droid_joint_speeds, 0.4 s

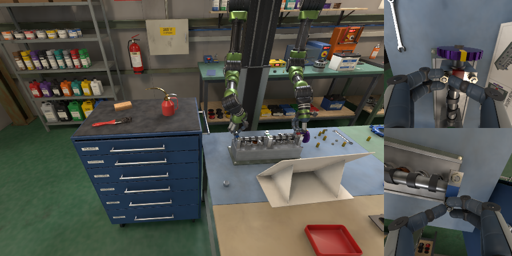R joints 15 10 73 34 -104 60, 483 -265 156, 0 -1 -100, 30 -95 1, 1, tips 0 -11 127, 12 6 130, -12 9 130. L joints -19 -3 88 -14 -47 -158, 492 104 156, 0 0 -100, 100 -5 0, 4, tips 0 9 129, 12 -15 130, -12 -11 130. Torso joints 841. Base. Camera 1364 -581 802, -83 4 -56, 6 100 -2

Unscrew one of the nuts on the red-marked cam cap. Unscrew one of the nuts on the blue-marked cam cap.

[-0.05, 0.07, -0.11, -0.20, -0.17, -0.40, 1.00, 0.000, 0.000, 0.000, 0.000, 0.000, 0.000, 0.000, 0.000, 0.000, -0.21, 0.16, -0.16, -0.92, -0.75, 1.82, 1.00, 0.000, -0.012, -0.013, 0.000, 0.018, -0.008, 0.000, 0.023, -0.010, 0.000, 0.000, 0.000, 0.000]
